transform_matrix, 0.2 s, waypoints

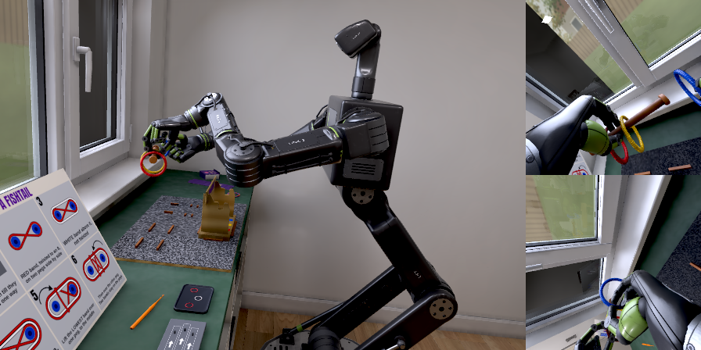R 619 -60 268, 34 88 32, 71 -2 -70, 0, tips 18 35 107, 19 53 108, 7 44 68, -10 42 60, -22 40 54. L 611 84 261, 33 10 -94, -92 -19 -34, 9, tips 15 -34 125, 23 -58 125, 6 -58 125, -10 -43 56, -22 -42 51. Base. Camera 285 1239 515, 1 -97 -24, -99 -3 10
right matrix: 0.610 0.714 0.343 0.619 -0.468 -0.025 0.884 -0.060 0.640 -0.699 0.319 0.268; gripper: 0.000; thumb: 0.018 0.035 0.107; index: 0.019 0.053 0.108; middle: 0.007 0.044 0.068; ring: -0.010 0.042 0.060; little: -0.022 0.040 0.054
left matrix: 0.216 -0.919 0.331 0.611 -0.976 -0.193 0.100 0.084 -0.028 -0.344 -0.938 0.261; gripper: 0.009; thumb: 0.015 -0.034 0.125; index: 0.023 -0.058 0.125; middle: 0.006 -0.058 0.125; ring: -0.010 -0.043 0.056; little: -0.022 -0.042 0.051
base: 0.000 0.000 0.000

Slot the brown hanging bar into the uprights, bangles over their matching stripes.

right matrix: 0.610 0.715 0.342 0.618 -0.466 -0.026 0.885 -0.056 0.641 -0.699 0.317 0.267; thumb: 0.018 0.038 0.105; index: 0.020 0.050 0.106; middle: 0.007 0.044 0.067; ring: -0.011 0.042 0.060; little: -0.021 0.040 0.054
left gripper: 0.000; thumb: 0.015 -0.045 0.121; index: 0.022 -0.054 0.123; middle: 0.006 -0.052 0.122; ring: -0.010 -0.043 0.055; little: -0.021 -0.041 0.052
